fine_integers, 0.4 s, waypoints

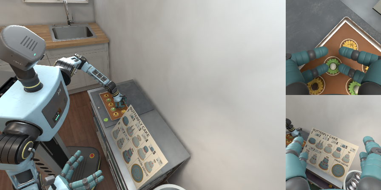R 329 -267 399, 64 77 -7, 76 -60 26, 112, tips 19 -66 131, 19 66 131, -19 66 131, -19 -66 131. L 423 335 38, 52 -17 -84, -32 -95 0, 17, tips 19 16 109, 19 -17 109, -19 -17 109, -19 16 109. Base. Camera 455 -445 988, 10 70 -71, 99 -1 14
32934,-26657,39946,-17136,-11059,-18096,11170,1858,-6584,13116,1857,6568,13122,-1857,6568,13122,-1857,-6568,13122,42343,33534,3843,28895,-4701,8582,1651,1857,1616,10924,1857,-1655,10928,-1857,-1676,10901,-1857,1648,10926,0,0,0

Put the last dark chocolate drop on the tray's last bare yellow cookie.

32921,-26677,39945,-17127,-11057,-18106,11170,1858,-6583,13116,1857,6567,13123,-1857,6567,13123,-1857,-6567,13123,42196,27603,5919,27381,-8385,7946,1623,1857,1612,10919,1857,-1609,10949,-1857,-1601,10941,-1857,1612,10941,-9,-3,0
